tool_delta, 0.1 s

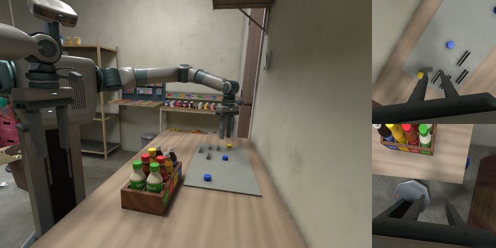R -359 201 473, 0 100 0, -22 0 -98, 60. L 224 289 938, -1 100 0, -84 -1 -54, 40. Base. Camera 1180, 1 24 97, 100 -4 0

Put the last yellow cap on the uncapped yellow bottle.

R500500500500500500500 L488449526501500500500 B500500500
